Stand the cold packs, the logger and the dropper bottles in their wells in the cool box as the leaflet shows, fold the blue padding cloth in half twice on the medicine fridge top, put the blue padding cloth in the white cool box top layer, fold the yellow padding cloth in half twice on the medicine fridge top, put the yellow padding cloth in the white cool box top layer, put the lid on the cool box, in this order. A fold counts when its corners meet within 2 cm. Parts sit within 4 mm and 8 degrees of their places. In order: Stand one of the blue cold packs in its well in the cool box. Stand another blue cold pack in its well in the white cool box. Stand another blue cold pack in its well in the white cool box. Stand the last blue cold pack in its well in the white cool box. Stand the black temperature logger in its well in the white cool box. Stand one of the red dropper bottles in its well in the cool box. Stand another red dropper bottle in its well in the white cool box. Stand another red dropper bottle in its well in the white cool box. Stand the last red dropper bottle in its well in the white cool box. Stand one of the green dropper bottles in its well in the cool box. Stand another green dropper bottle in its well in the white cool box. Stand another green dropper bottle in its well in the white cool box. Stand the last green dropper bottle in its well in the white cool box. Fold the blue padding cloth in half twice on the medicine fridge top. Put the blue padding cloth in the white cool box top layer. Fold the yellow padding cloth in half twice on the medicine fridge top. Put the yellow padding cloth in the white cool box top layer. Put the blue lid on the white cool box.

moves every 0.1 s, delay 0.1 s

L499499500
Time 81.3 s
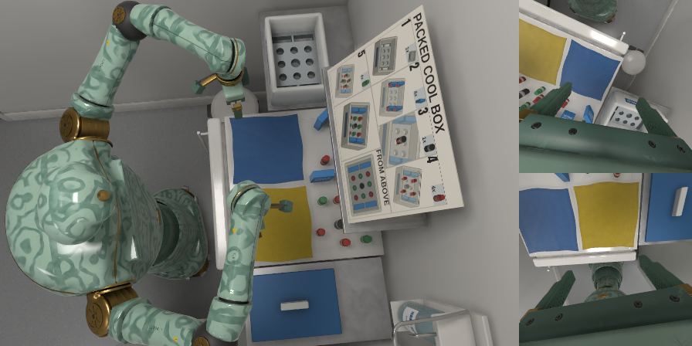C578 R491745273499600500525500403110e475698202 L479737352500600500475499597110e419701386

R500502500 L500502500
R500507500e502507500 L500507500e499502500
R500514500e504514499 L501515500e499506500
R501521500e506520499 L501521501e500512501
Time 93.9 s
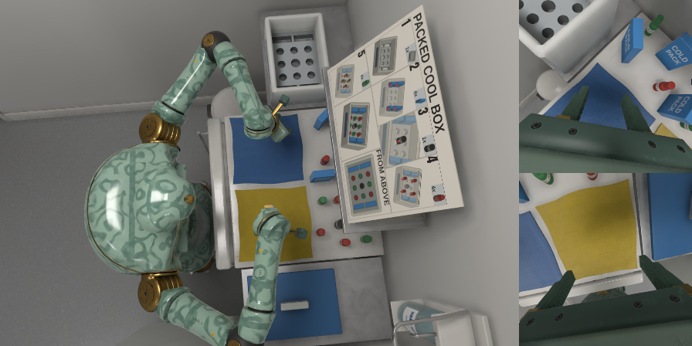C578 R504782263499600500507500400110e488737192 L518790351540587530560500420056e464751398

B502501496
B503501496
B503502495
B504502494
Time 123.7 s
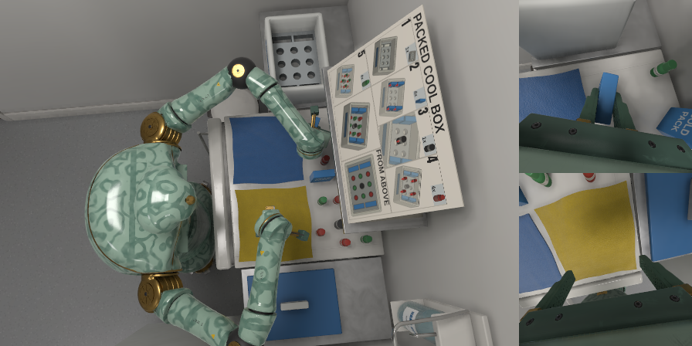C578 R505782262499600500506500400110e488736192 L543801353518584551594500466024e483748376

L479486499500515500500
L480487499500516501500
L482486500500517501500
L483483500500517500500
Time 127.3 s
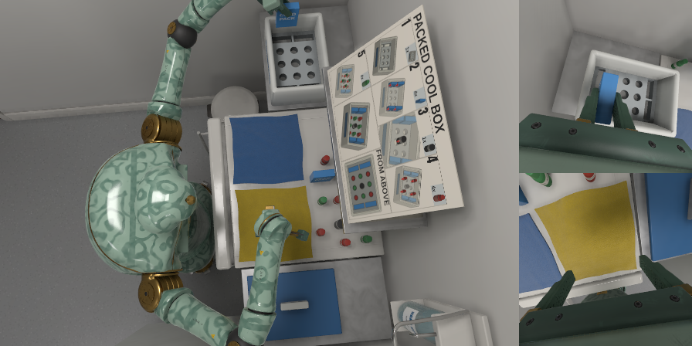C578 R505782262499600500506500400110e488736192 L520765440554584505510500400024e436759414

hold
hold
hold
L498504500
L497510501
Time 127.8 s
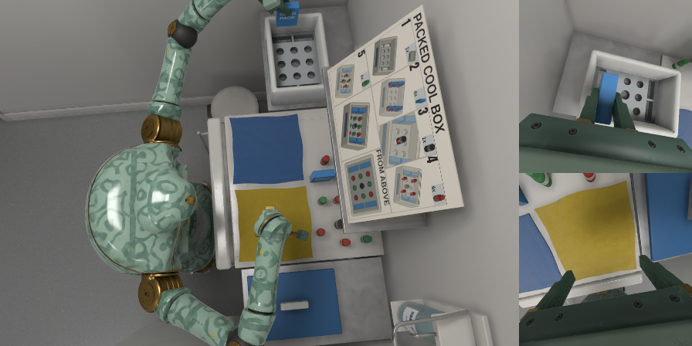C578 R505782262499600500506500400110e488736192 L521765441554584505510500400024e436759414

L496517502
L496521502
L496523502499500499500
L497523502
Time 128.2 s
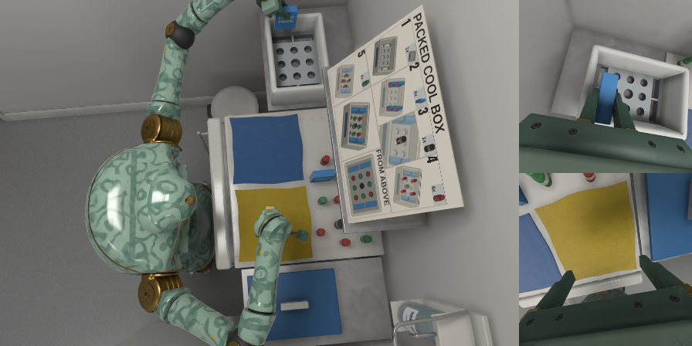C578 R505782262499600500506500400110e488736192 L520771441554584505510500400024e433764416

L497523502
L498523501
L499521501
L499518501
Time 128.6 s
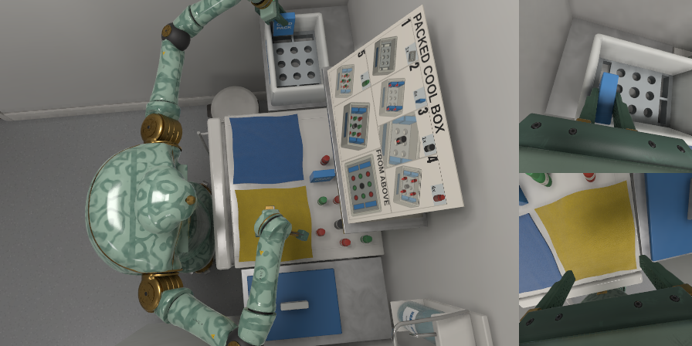C578 R505782262499600500506500400110e488736192 L519782442555583505510499400024e429768417

L499513500
L499508500
L499503500
hold
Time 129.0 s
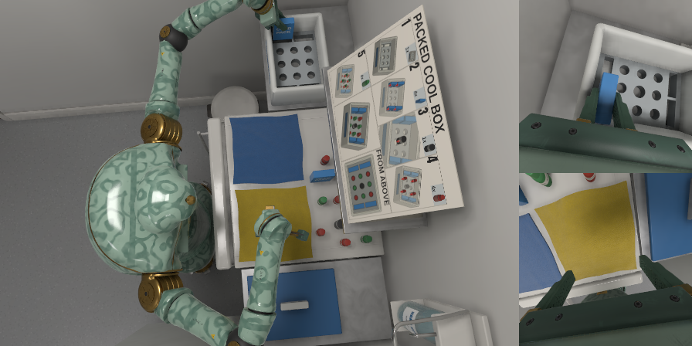C578 R505782262499600500506500400110e488736192 L519788443555584505510499400024e426771417

hold
hold
hold
hold
L500499499
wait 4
L498500499
L498501499
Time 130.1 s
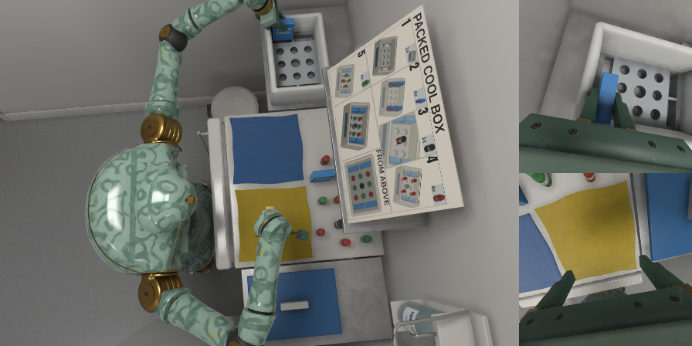C578 R505782262499600500506500400110e488736192 L519789443555584505510499400024e426771417

L498502499
L499502499
L499502500
L499502500
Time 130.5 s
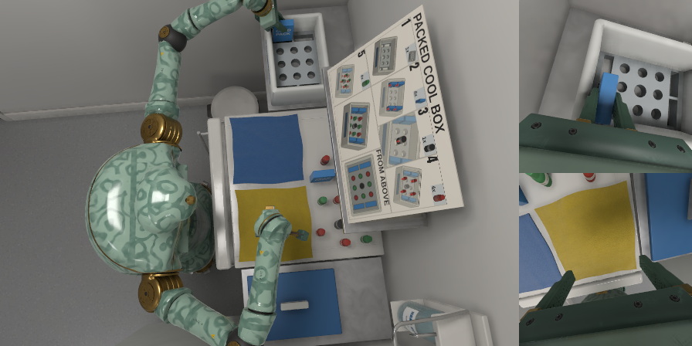C578 R505782262499600500506500400110e488736192 L519790442555584505510499400024e426771417

L499502500
L499502500
L499502500
L499502499
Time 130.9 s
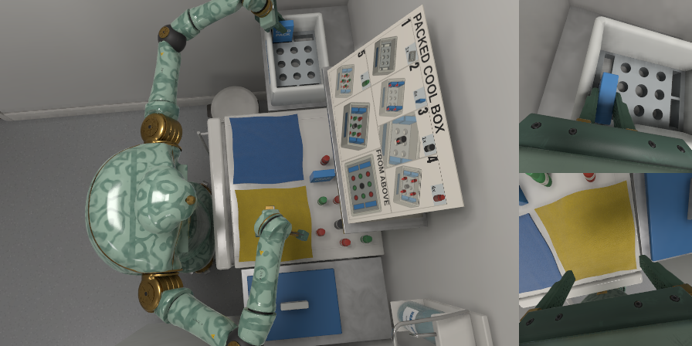C578 R505782262499600500506500400110e488736192 L518792442555583505510499400024e425772417

L499502499
L500502500
L500502500
L499502499
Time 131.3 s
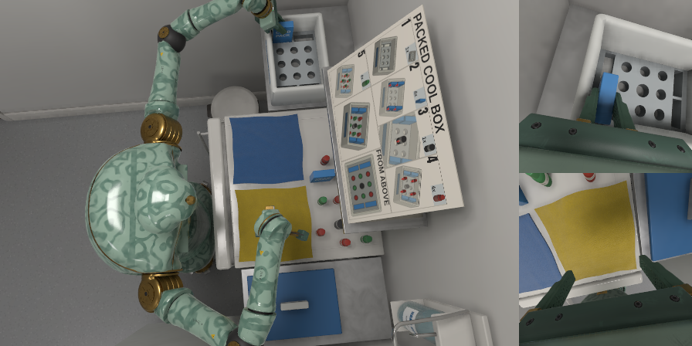C578 R505782262499600500506500400110e488736192 L518793442555583505510499400024e425772417

L499502499
L499499500
hold
hold
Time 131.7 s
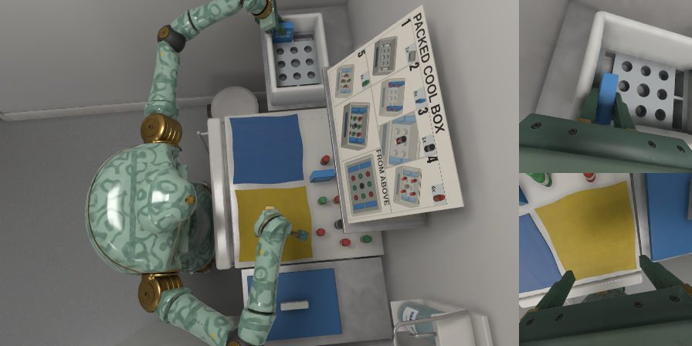C578 R505782262499600500506500400110e488736192 L519794442555584504510499400024e424772417

hold
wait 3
L499498498502499500500
L499498497504499500500
L499499497504500500500
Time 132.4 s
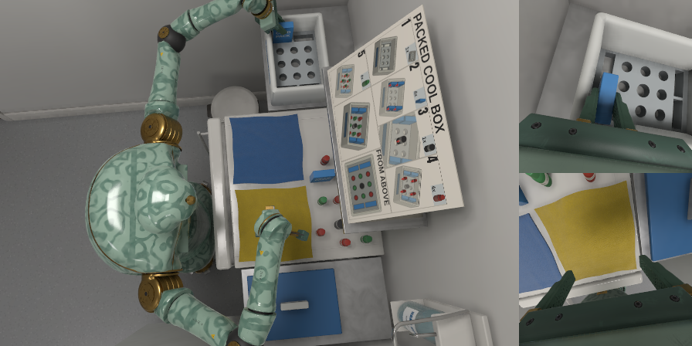C578 R505782262499600500506500400110e488736192 L518793442555584506510500401024e424772417

L499501498
L499502499
L499502500
L499502500
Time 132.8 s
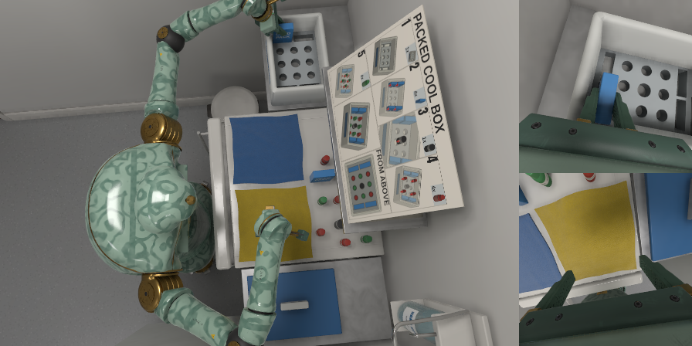C578 R505782262499600500506500400110e488736192 L518794441555583509510504401024e424773418

L499502500
L499502499
L499502499
L500502500
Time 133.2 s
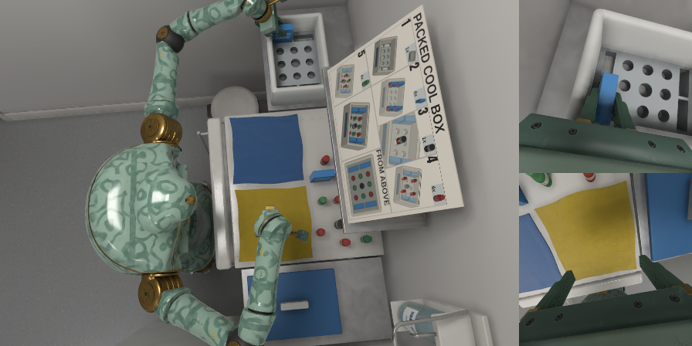C578 R505782262499600500506500400110e488736192 L518795441555583509510504401024e423773418

L500502500
L499502500
L499502500
L499501499
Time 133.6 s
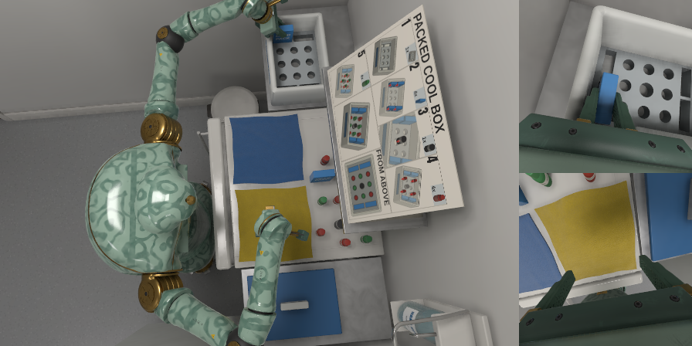C578 R505782262499600500506500400110e488736192 L519797442555583509510504401024e423773418

L499501499
L499502500
L500502500
L500502500
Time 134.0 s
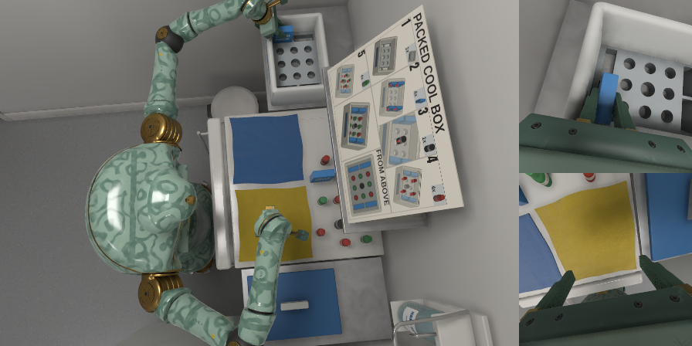C578 R505782262499600500506500400110e488736192 L518798441555583509510504401024e422773418

L499501499
L499502499
L499499500
hold
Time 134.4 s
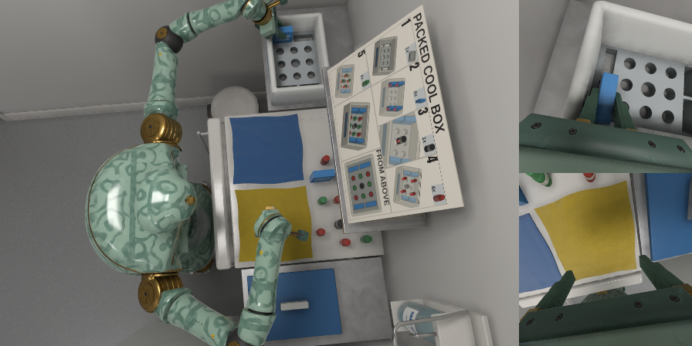C578 R505782262499600500506500400110e488736192 L518798441555583509510504401024e422774418

hold
hold
hold
hold
L500499499500500500510
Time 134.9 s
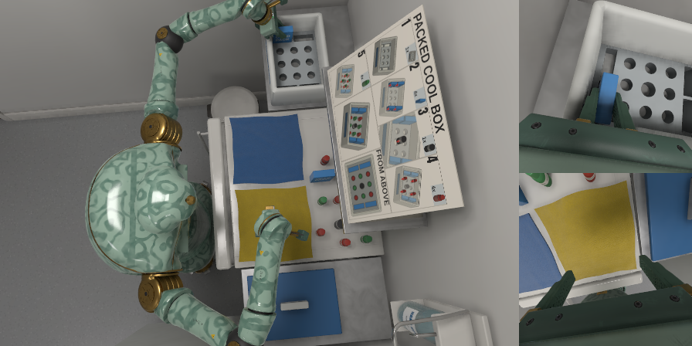C578 R505782262499600500506500400110e488736192 L518798442555583509510504401024e422774418

L500499499501500500505
hold
L499500500
hold
hold
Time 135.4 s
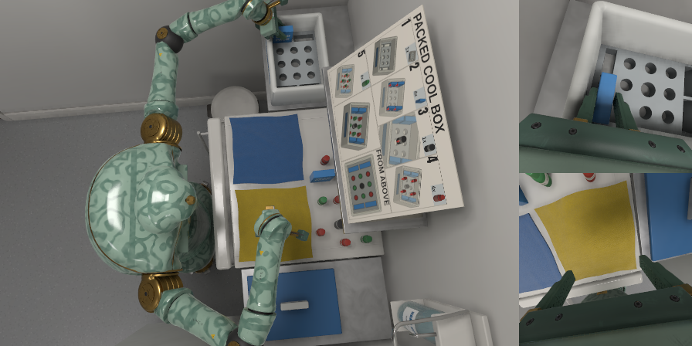C578 R505782262499600500506500400110e488736192 L519798441555583509510504401029e422774418

L499496500
L499493500
L500490500
L500488500
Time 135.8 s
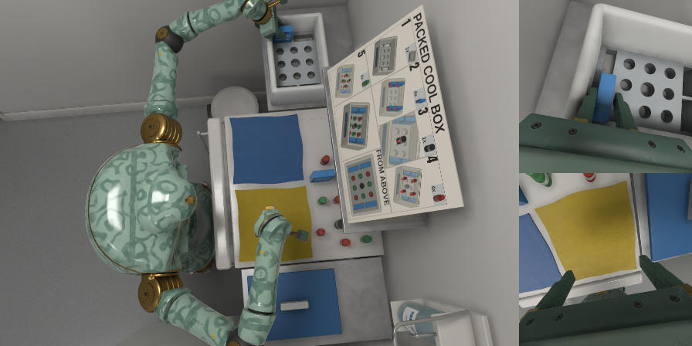C578 R505782262499600500506500400110e488736192 L518797441555583509510505401029e423773418

L500485500
L499483500
L499482499
L499482499
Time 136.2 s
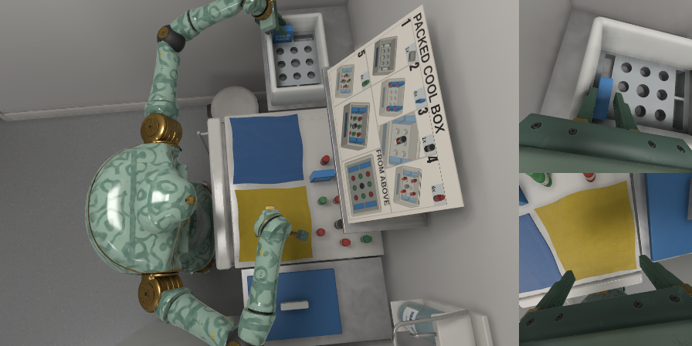C578 R505782262499600500506500400110e488736192 L518791442555583509510504401029e424772417

L500488500
hold
hold
hold
hold
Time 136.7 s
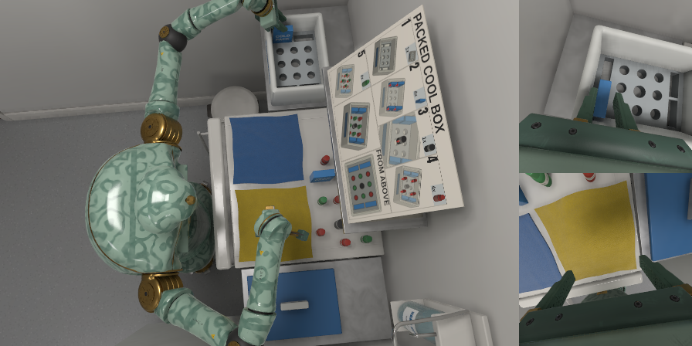C578 R505782262499600500506500400110e488736192 L519787442555583509510504401029e426771417

L498490497
L497480492
L496477480499500500500
L497480469
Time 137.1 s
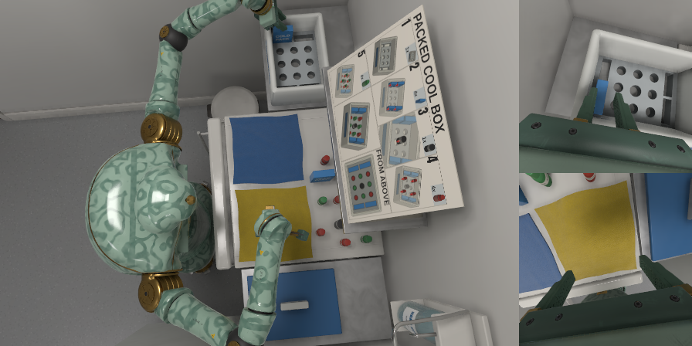C578 R505782262499600500506500400110e488736192 L518782439555583509510504401029e427770417

L498488461
L499495457499500501500
L499498455
L499499455498500501506
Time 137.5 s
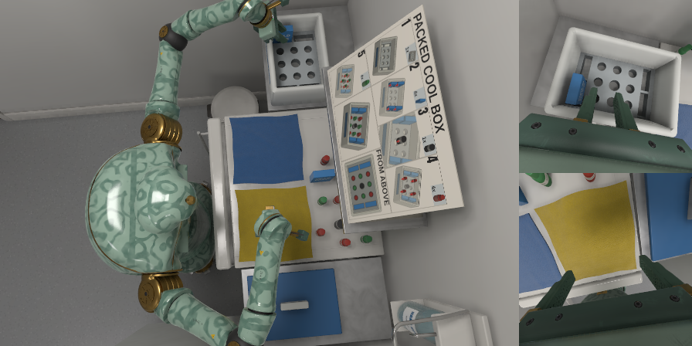C578 R505782262499600500506500400110e488736192 L518777423554584508511503401029e427769417

L499499455
L499498455498500500507
L499499455
L500500455498500501506
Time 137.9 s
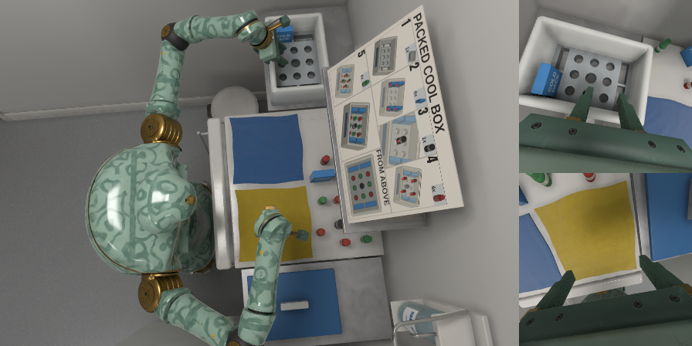C578 R505782262499600500506500400110e488736192 L518777404554584507511501401041e429768417

Re500500501 L501502455e513490497
L502503455499500500507
L502504456
L503505456500500500506
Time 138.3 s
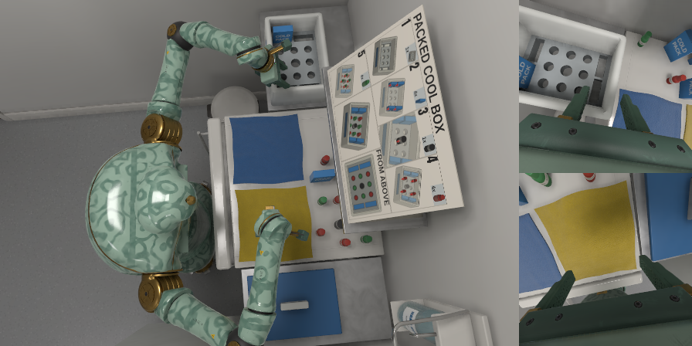C578 R505782262499600500506500400110e488736192 L519778385554584506511500401054e434765416

L504506456
L504506456
L503506456
L503506457
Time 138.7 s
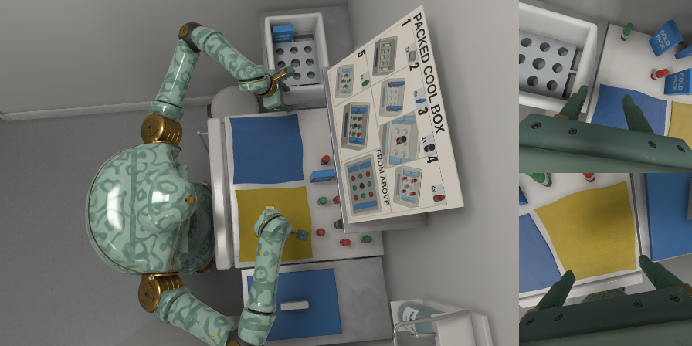C578 R505782262499600500506500400110e488736192 L522780366554584506512500401060e445761412

L504506457
L504507456e530489481
L504508456e530488478
L504509457
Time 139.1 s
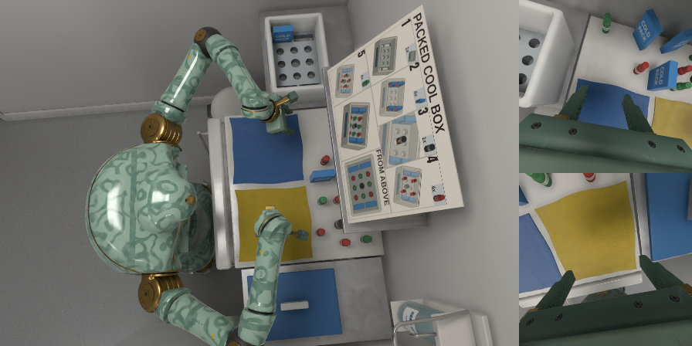C578 R505782262499600500506500400110e488736192 L524783348554584506511500401060e458757405

L504512458
L504514459
L504514459
L504514459
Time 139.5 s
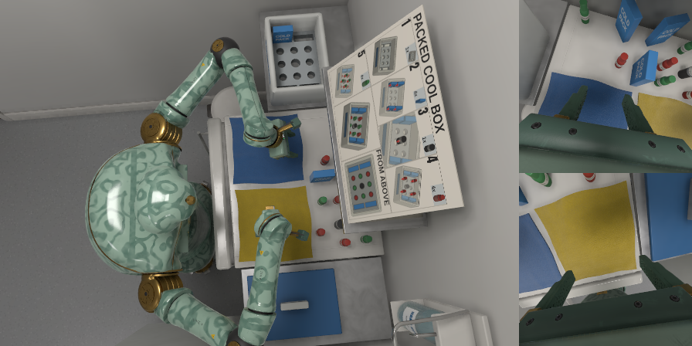C578 R505782262499600500506500400110e488736192 L526789330554584506511500401060e471754395

L506516459
L509517462
L513518470
L515518479
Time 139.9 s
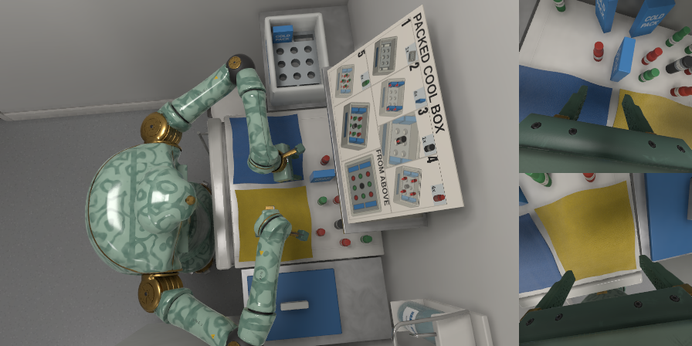C578 R505782262499600500506500400110e488736192 L530796314554584506511500401060e482754381

L514514487
L510510493
L505504497
L501501499
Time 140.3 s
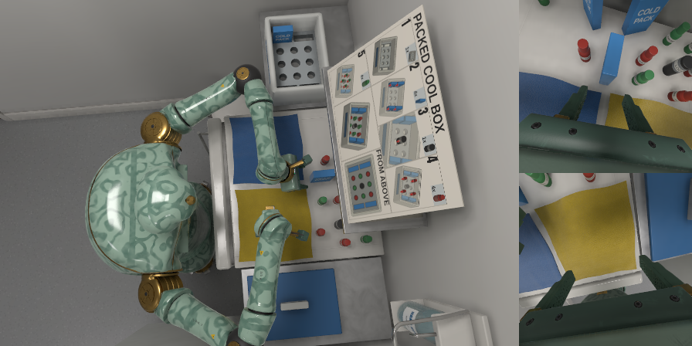C578 R505782262499600500506500400110e488736192 L535802309554584506511500401060e487758375

hold
hold
L504499501
L508500501
L513501502
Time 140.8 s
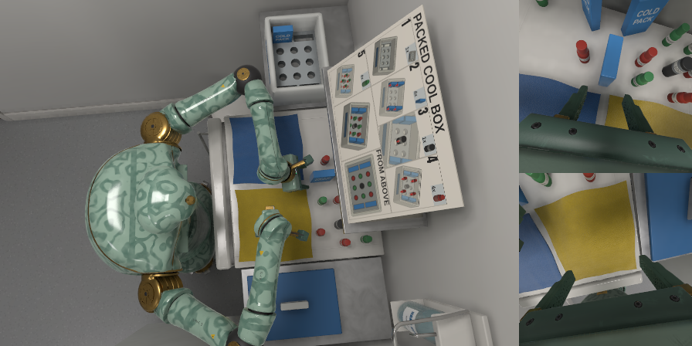C578 R505782262499600500506500400110e488736192 L537802309554584505511499401060e488758375

L515501502
L517500502
L517500502501501499500
L518501502
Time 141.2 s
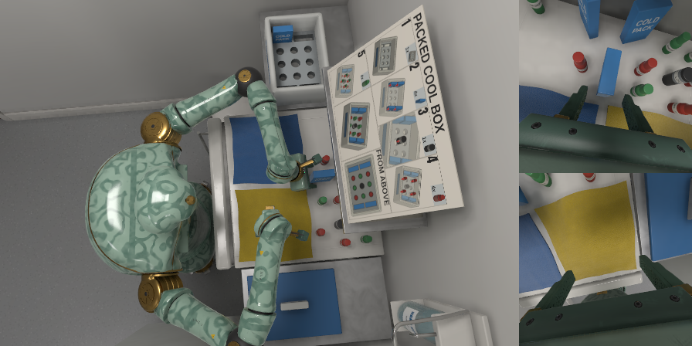C578 R505782262499600500506500400110e488736192 L544802310554584505511500401060e488760374

L517501502
L515501502
L513500502
L510499501
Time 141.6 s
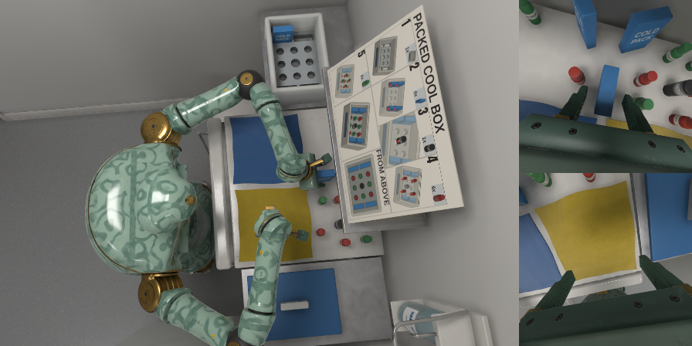C578 R505782262499600500506500400110e488736192 L551803311554584506510500401060e489761372

L506499501
hold
L500500500
hold
hold
